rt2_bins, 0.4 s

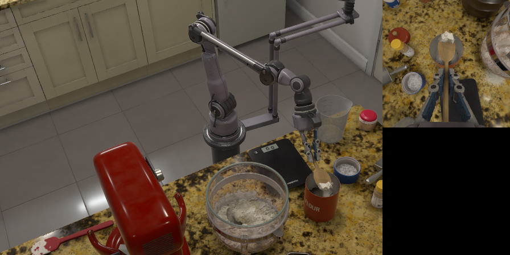R 389 172 1087, 54 -2 -84, -8 -100 -3, 10. Camera 1372 -409 2345, -70 14 -70, 29 95 -9

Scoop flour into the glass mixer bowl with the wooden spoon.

0 129 130 166 127 127 93 255
